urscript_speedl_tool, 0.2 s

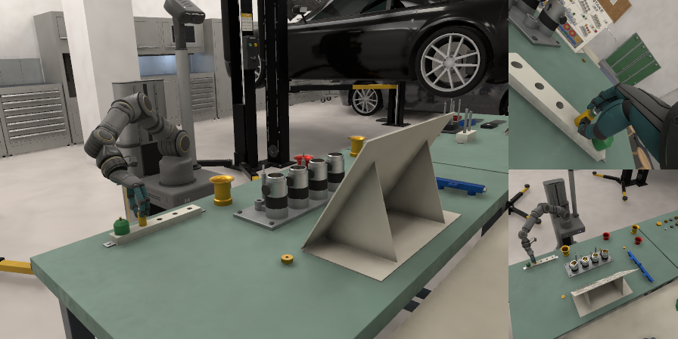R -299 364 927, 18 97 -18, 69 -25 -68, 29, tips 13 18 104, 18 60 106, 3 59 106. Base. Camera 419, -1 28 96, 100 4 0

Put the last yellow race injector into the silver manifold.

speedl(in_tool([0.000, 0.000, 0.000, 0.00, 0.00, 0.00]), a=5)
rq_move(178)
set_thumb([0.000, -0.013, 0.000])
set_index([0.000, 0.002, 0.000])
set_middle([0.000, -0.023, 0.000])
set_base([0.000, 0.000, 0.00])
